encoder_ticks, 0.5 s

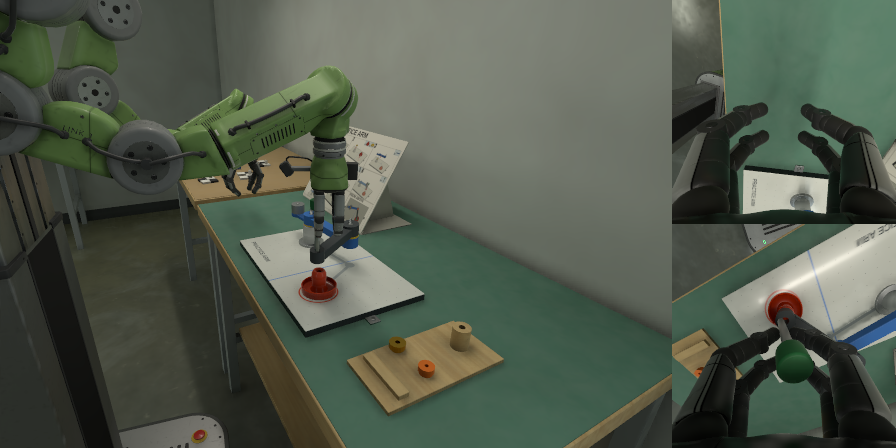R joints -7 -24 78 58 126 145 55, 465 -137 165, 1 5 -100, 25 97 6, 7, tips 19 -11 146, 18 12 145, -18 8 145, -18 -8 145. L joints 34 -24 49 88 119 148 -77, 353 386 100, -1 1 -100, 95 30 0, 36, tips 18 26 146, 18 -26 146, -18 -26 147, -18 26 147. Torso joints 822. Base. Camera 254 -807 461, 30 88 -38, 95 -32 2
1970,1774,2935,2712,3480,3693,2675,7,19,-11,146,18,12,145,-18,8,145,-18,-8,145,2438,1776,2602,3048,3404,3733,1169,36,18,26,146,18,-26,146,-18,-26,147,-18,26,147,822,0,0,2048

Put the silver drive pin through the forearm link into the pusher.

1969,1785,2876,2738,3516,3646,2710,13,18,-15,146,18,14,146,-18,14,147,-18,-14,147,2438,1776,2602,3048,3404,3733,1169,36,18,25,146,18,-26,146,-18,-25,146,-18,25,147,822,0,0,2048
